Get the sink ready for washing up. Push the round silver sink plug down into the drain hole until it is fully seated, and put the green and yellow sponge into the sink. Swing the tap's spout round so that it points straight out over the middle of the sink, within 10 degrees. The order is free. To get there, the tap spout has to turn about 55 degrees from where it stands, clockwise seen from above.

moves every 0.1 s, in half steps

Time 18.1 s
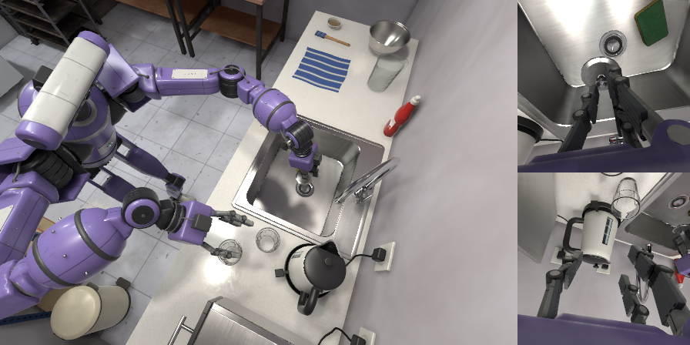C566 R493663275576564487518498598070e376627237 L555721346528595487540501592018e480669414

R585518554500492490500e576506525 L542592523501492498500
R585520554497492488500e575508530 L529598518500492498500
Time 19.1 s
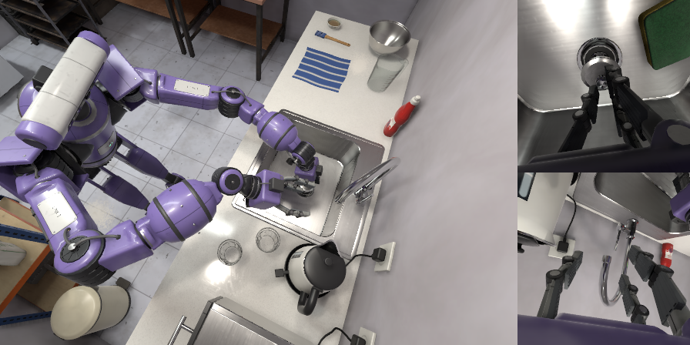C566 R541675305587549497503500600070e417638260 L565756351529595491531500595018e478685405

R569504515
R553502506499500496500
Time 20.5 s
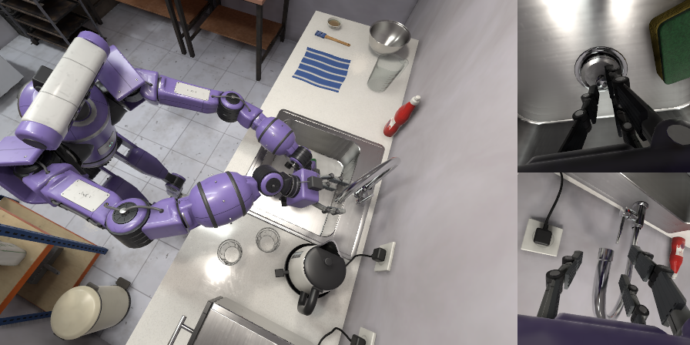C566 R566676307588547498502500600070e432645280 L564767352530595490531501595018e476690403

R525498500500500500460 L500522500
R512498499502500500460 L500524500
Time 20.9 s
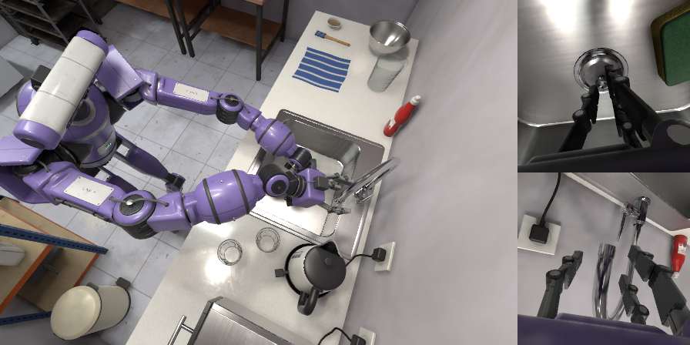C566 R569675307588547498502500600069e434647284 L564767351530595490531500595018e476690401

R506504499500500500500 L500530502
R506504501500500500460 L500514502
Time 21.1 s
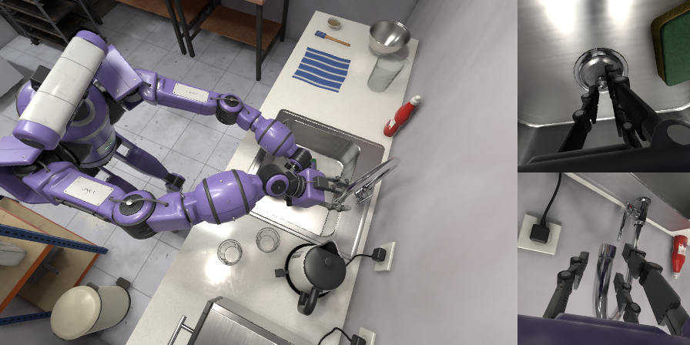C566 R569675307588547498502500600042e434647284 L564767351530595490531500595018e476690400

R506504499500500500474 L500498502
L500496502
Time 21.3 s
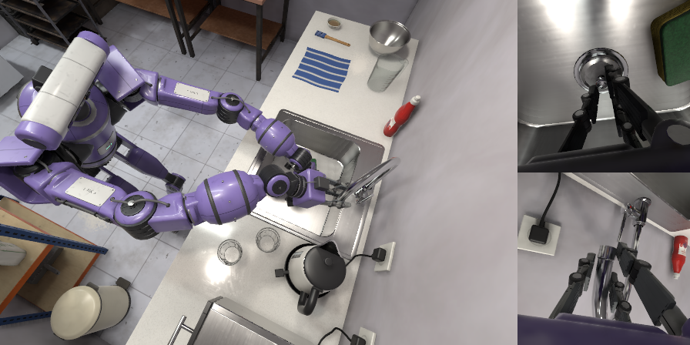C566 R570676307588547498502500600029e434647284 L564767352530595490531500595018e476690402

R500498500 L498496500498500500512
L498496499500500500500
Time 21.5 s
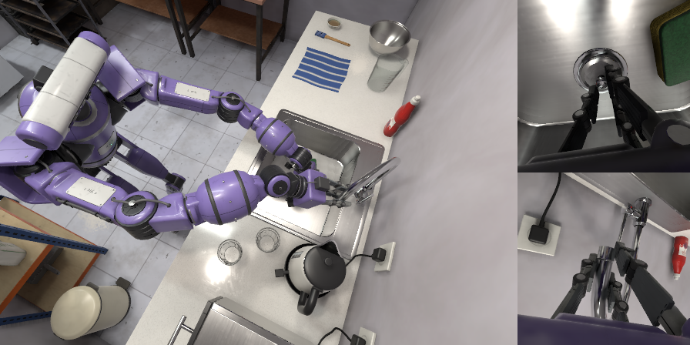C566 R570676307588547498502501600022e434647284 L564767352530595490531501595018e476690403

L500496500
hold
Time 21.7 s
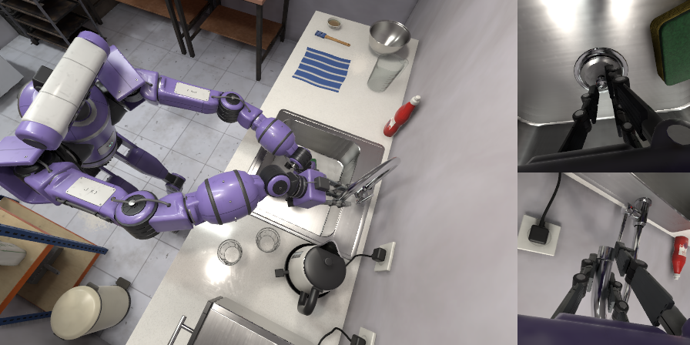C566 R570676307588547498502501600022e434647284 L564767352530595490531500595018e476690403

hold
hold
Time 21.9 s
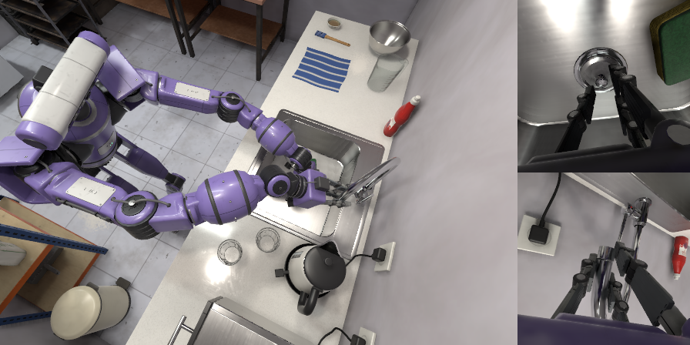C566 R570676307588547498502501600022e434647284 L564767352530595490531500595030e476690403

hold
hold
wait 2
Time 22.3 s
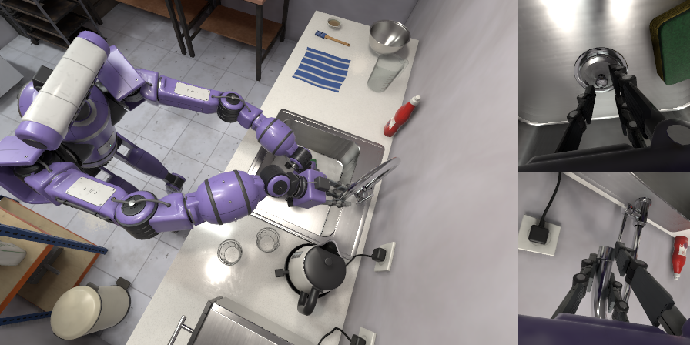C566 R570676307588547498502500600022e434647284 L564767352530595490531500595030e476690403

R498494500
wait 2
L498484500
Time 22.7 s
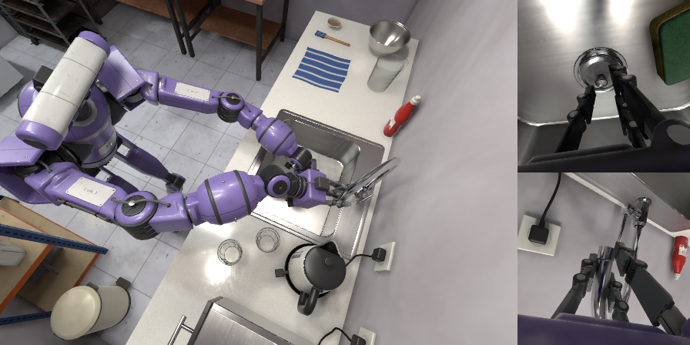C566 R570676307588547498502500600022e434647284 L564767352530595490531500595030e476690403

L498464500
L499438504
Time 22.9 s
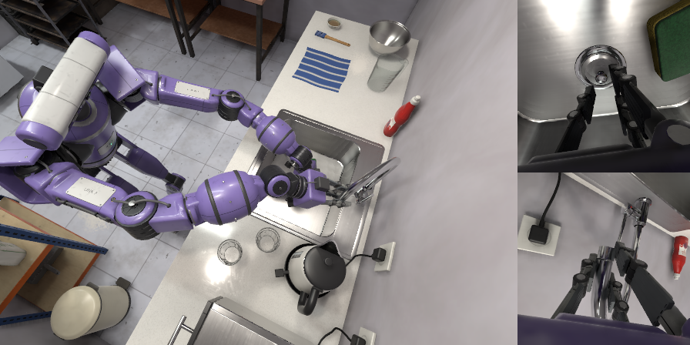C566 R570676307588547498502500600022e434647284 L564763352530595490531500595030e477688405

R499494502 L495422512500498500500
L489408523500492500500
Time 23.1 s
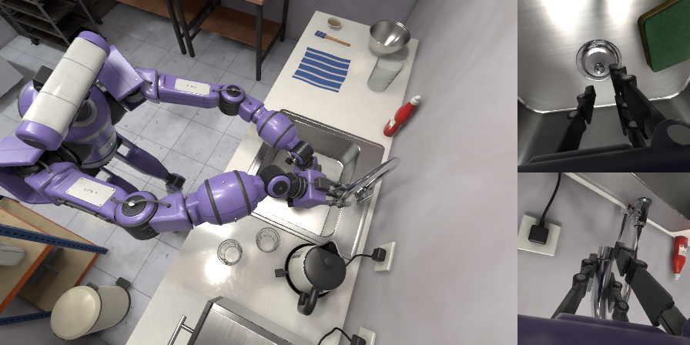C566 R570676307588547498502500600022e434647284 L564754353531595490531500595030e478684409

R499494502 L485400534498488500500
L482398539499488502500
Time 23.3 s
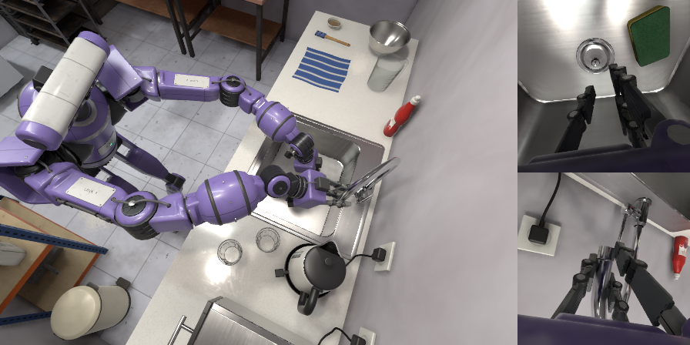C566 R570676307588547498502500600022e434647284 L562743356531595491526500597030e478679416

L481400541500488502500
L480404548500486502500
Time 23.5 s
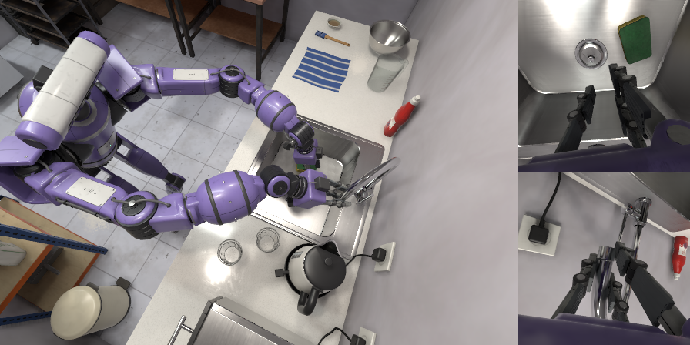C566 R570676307588547498502500600022e434647284 L561735360531595492523500597030e478673422

R497494505 L479410558500486502540e490464554
R492494516 L477418569500486502540
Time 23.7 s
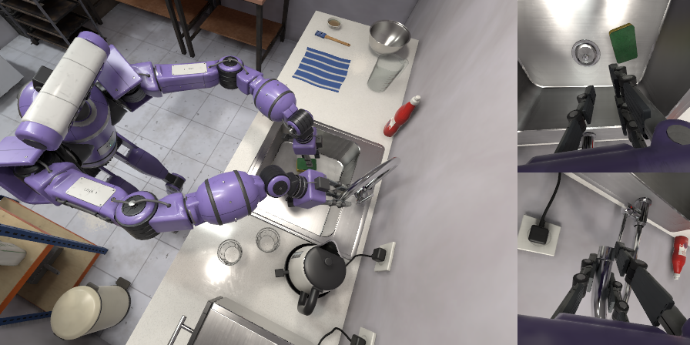C566 R570676307588547498502500600022e434647284 L558722367532595495516500599030e477669428

R485494530 L473430578500486502540
R477494549502500500500 L471440587500486502540
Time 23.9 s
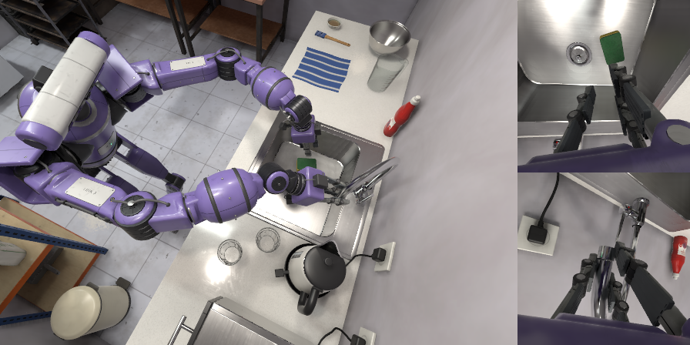C566 R568676309588547497503500600022e434645284 L555714375532595497511500599033e475665436

R476494563e499480504 L471450595499486502540
R479494569e501482514 L472460601499486502540
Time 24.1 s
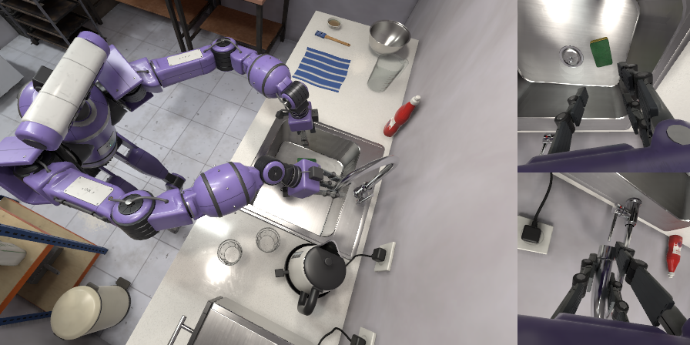C566 R566675314588547497503500600022e434643284 L553710383532595498507500600056e471661444

R482496572e507488521 L471470603500488502540
R488498573500500500500 L471474603500488500540
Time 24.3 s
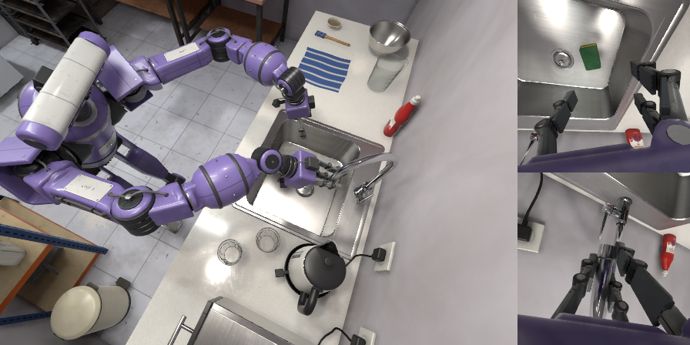C566 R564675323588547497504500600022e434642286 L549705397532595500501500600099e467658453

R495498573500500500504 L471476603500488500529
R500498570 L474478592500488502500
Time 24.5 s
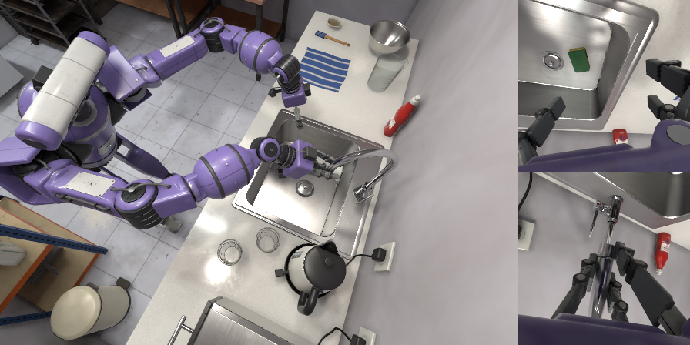C566 R563675331588547497504499600022e436642291 L545702408532595501496500600128e461654461

R504496569 L479482577500490502500
R507498566 L486488553500494502500
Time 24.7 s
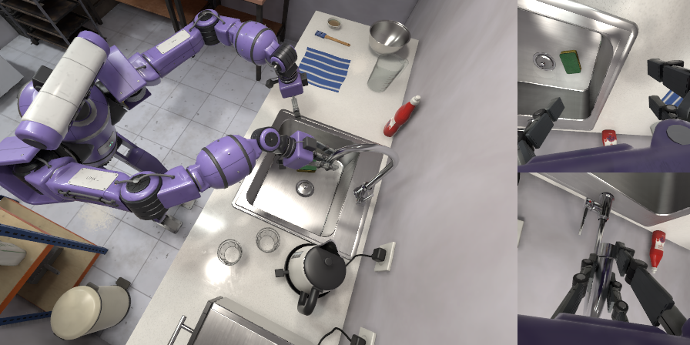C566 R564675337588547497504499600022e437642297 L544700415532595502493500600128e456651466

R511498563498500500500 L490492535500496502500
R511500549 L494496518
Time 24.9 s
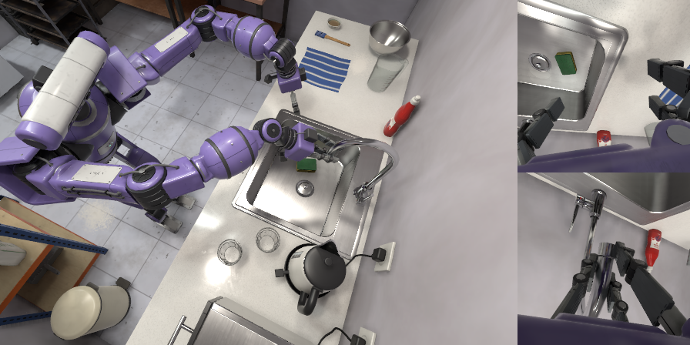C566 R565675346588547497504499600022e439643304 L542699421531595503490500600128e454650468

R508500533
R504500516
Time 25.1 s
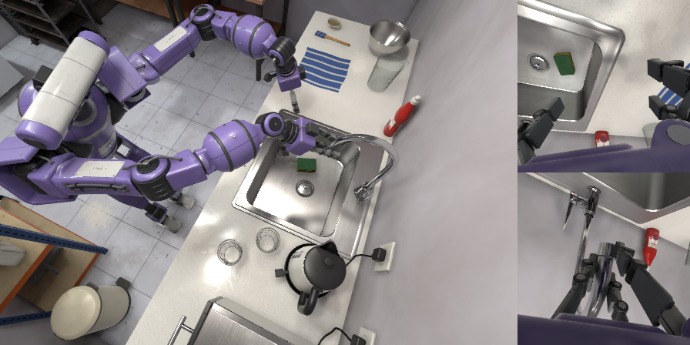C566 R566675349588547496505499600022e440644308 L542699422531595503490500600128e453650468

hold
R498500500 L500498500
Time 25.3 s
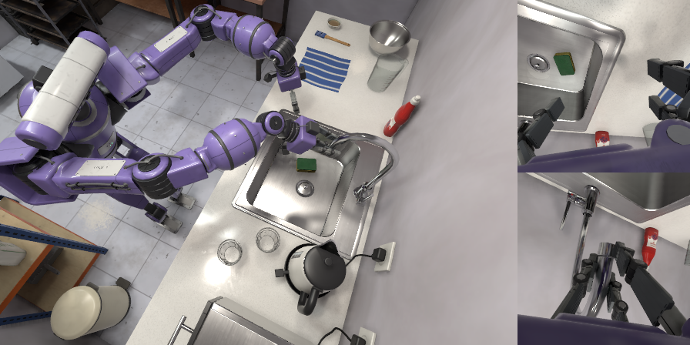C566 R567675350588547496504499600022e440644309 L542699422531595503490500600128e453650468

hold
R498502500498500500533
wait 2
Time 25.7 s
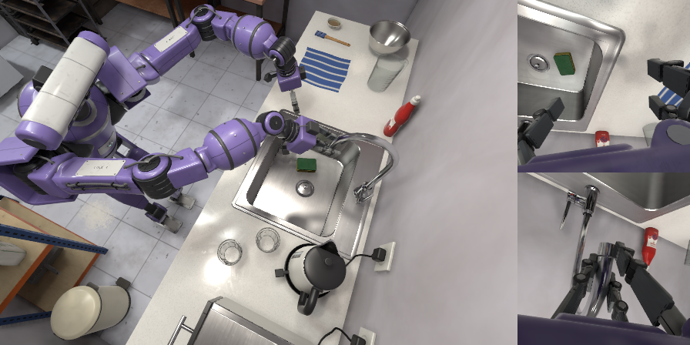C566 R567675350588547496505499600022e440644309 L542699422531595503490500600128e454650468

hold
hold
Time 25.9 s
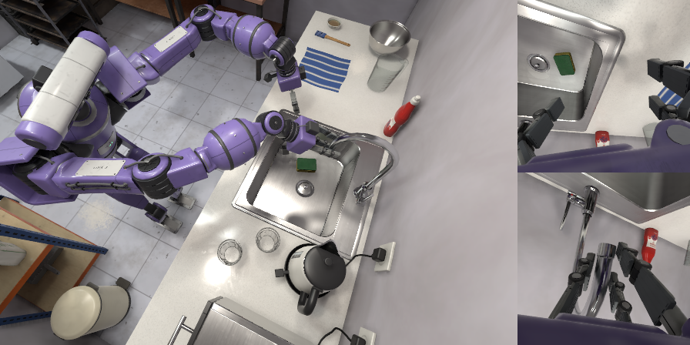C566 R567675350588547496504500600039e440644309 L542699422531595503490500600128e454650468

hold
hold
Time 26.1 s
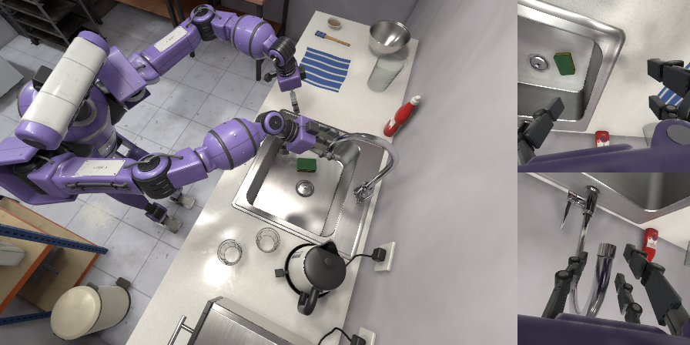C566 R567675350588547496504500600055e440644309 L542699422531595503490500600128e454650468

hold
R498500500500500500540
R486498501500500500540
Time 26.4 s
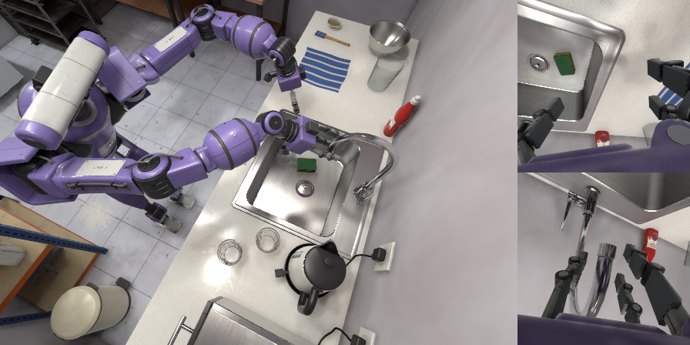C566 R567675350588547496504500600055e440644309 L542699422531595503490500600128e454650468

R471496501500500500540
R451494501500500500540
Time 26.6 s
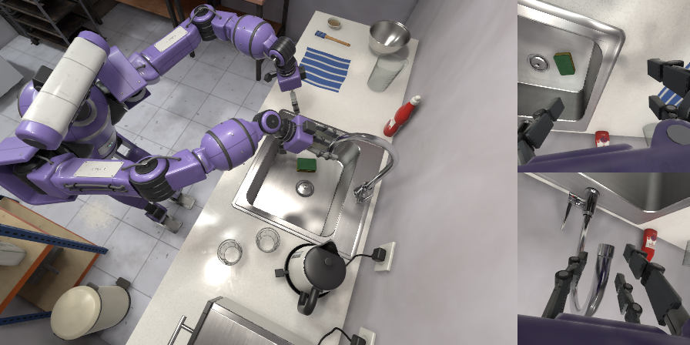C566 R564675350588547496504500600055e439642305 L542699422531595503490500600128e454650468

R433492502500500500540
R418490503500500502540
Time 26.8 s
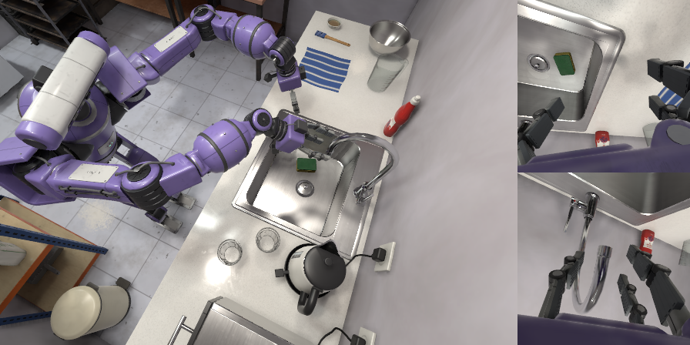C566 R556674350589546496504500600073e437638299 L542699422531595503490500600128e454650468

R413490504500500502540
R418492503500500500536
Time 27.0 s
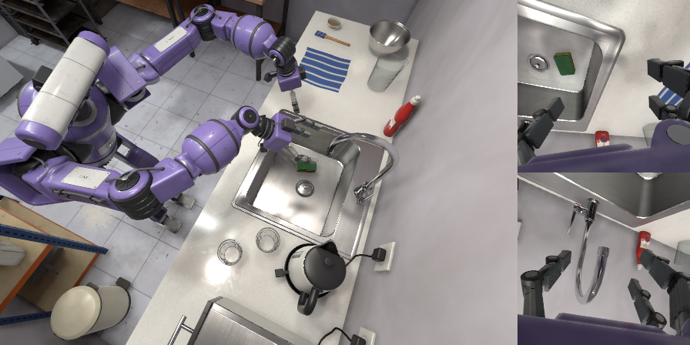C566 R546672351588547496504500600111e434634292 L542699422531595503490500600128e454650468

R433494502
R453494503500500502500
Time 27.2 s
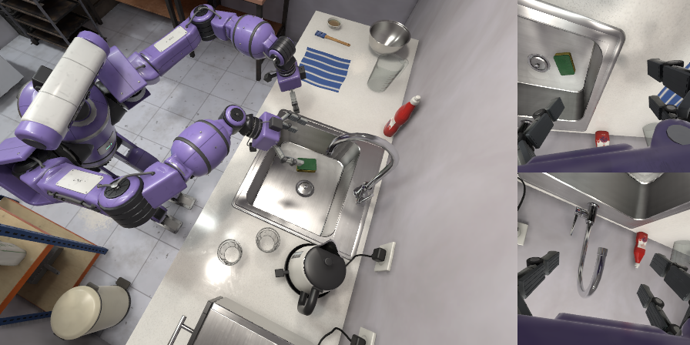C566 R538672351589546496504500600128e432632288 L542699422531595503490500600128e454650468

R470496503
R486500501
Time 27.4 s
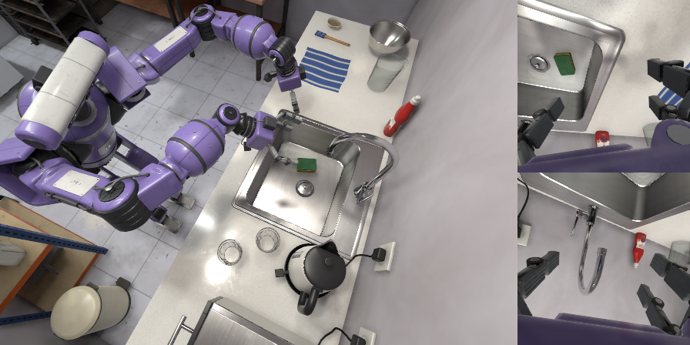C566 R535671351589546497504500600128e431631286 L542699422531595503490500600128e454650468

hold
hold
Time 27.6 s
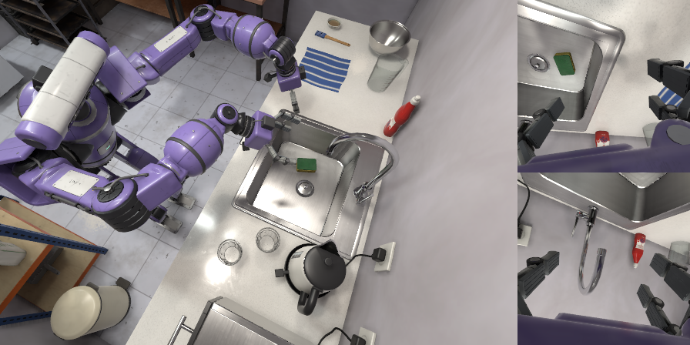C566 R534671351588547496504500600128e430631286 L542699422531595503490500600128e454650468

R500500500
hold
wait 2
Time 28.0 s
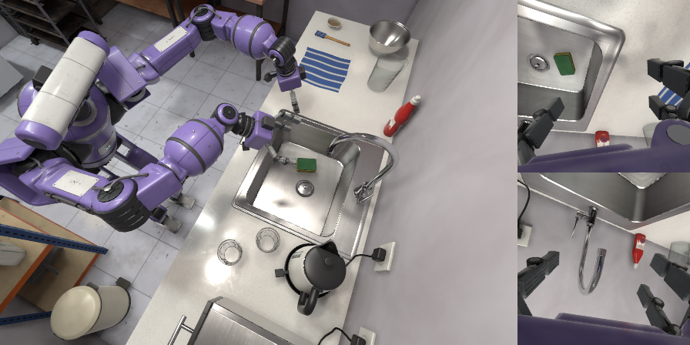C566 R534671351588547496504500600128e430631286 L542699422531595503490500600128e454650468

R502502500
hold
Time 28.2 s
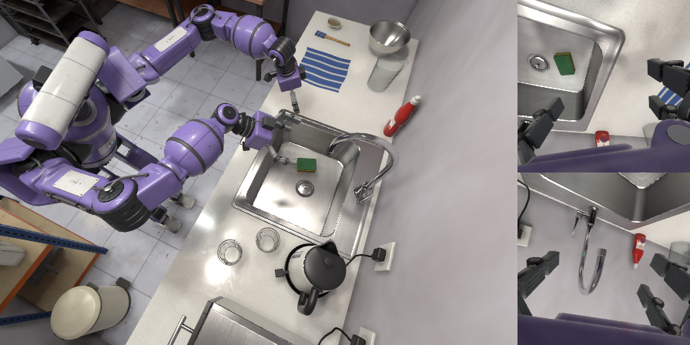C566 R534671351588547496504500600128e431631286 L542699422531595503490500600128e454650468

hold
hold
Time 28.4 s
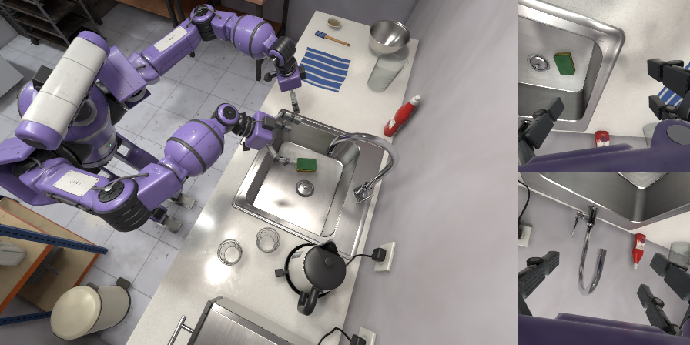C566 R534671351588547496504500600128e431631286 L542699422531595503490500600128e454650468

hold
hold
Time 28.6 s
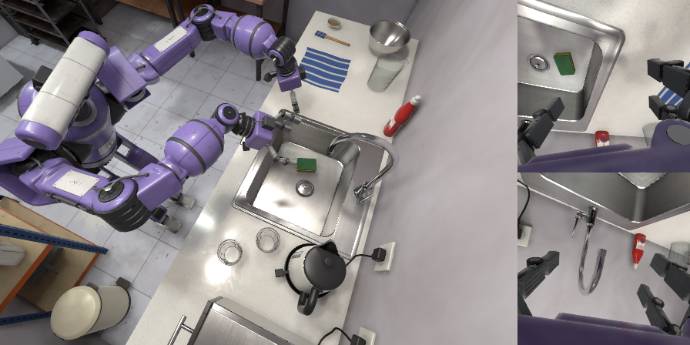C566 R534671351588547496504500600128e431631286 L542699422531595503490500600128e454650468

hold
hold
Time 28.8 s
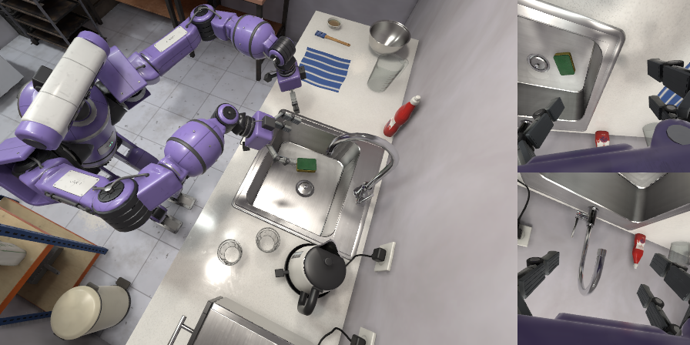C566 R534671351588547496504500600128e431631286 L542699422531595503490500600128e454650468

hold
hold
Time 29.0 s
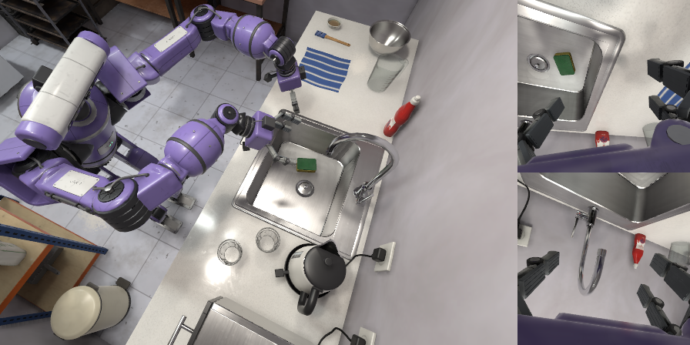C566 R534671351588547496504500600128e431631286 L542699422531595503490500600128e454650468

done
